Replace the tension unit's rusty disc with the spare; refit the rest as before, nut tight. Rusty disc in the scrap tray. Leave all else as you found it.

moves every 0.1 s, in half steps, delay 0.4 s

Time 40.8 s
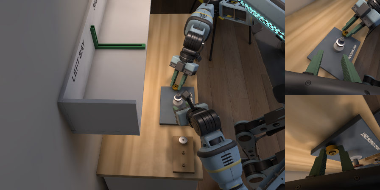C552 R523746453465582455579500438028e575709547 L526727411474562574595501533042e572732313

R510494500532500476500
R510496500532500476500
R512496501529500478500
R514496501529500480500
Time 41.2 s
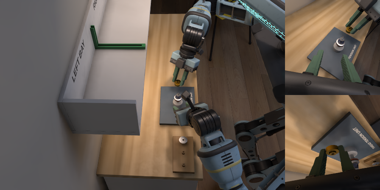C552 R525740453475591468579500439028e569703543 L526727411474562574595501533042e572732313

R512496501524500483500
R508496500517508487500
R504498501508546492500e491488484
R500500500502588498500
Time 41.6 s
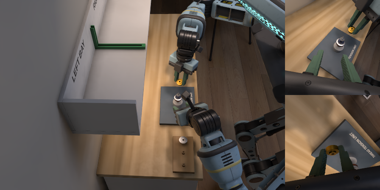C552 R528739453492599489579500439028e559698532 L526727411474562574595501533042e572732313

R500500500500608500500
R500502500500610500500
R500500500500612502500
R500500500500612502500e500496500
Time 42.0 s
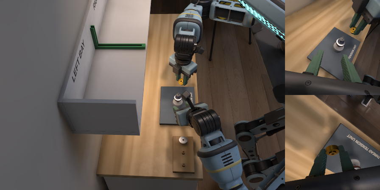C552 R530738453500600500562500422028e555695525 L526727411474562574595501533042e572732313

R500500500500612500500
R500498500500612500500
R500498500500612502500
R500500500500612502500
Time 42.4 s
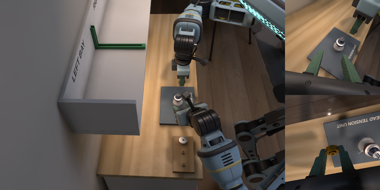C552 R530739453500600500485500401028e555695525 L526727411474562574595501533042e572732313

R500500500500612500500e500496500
R500500500500612500500
R500500500500612500500
R500500500502610500500
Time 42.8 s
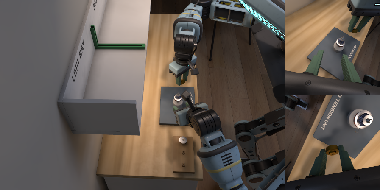C552 R530738453500600500416500445028e555695525 L526727411474562574595501533042e572732313

R500500500502612500500
R500500498500604502500e500496500
R500498498495566505500
R500498498490524510500
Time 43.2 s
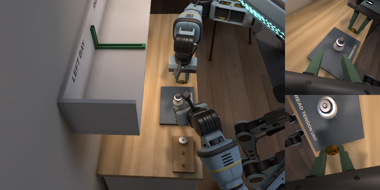C552 R530739453500600500403501525028e555695525 L526727411474562574595501533042e572732313

R502498498484504517500
R503498497478500524500
R503498497478500526500
R503498497478500526500
